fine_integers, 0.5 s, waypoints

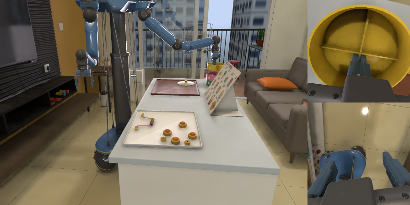R 452 -271 928, 5 0 -100, 0 -100 0, 94. L 223 789 983, 0 0 -100, 96 -29 0, 2. Base. Camera 2065 -62 1361, -93 16 -34, 18 98 -1
45164,-27079,92806,31382,32,778,9400,22303,78904,98263,-25241,-18671,42,245,0,0,0

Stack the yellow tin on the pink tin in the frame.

45156,-27139,92778,31389,31,784,9400,22413,78876,97672,-25231,-18660,16,46,-6,4,1
